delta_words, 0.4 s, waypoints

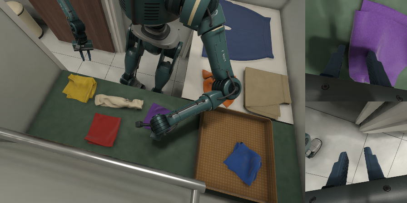R -407 794 602, -9 95 -30, -95 -17 -27, 29. L 56 714 123, 3 100 9, 31 -10 95, 39. Base. Camera 1530, 4 93 36, 100 -5 0

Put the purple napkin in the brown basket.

R right 0 L down 23
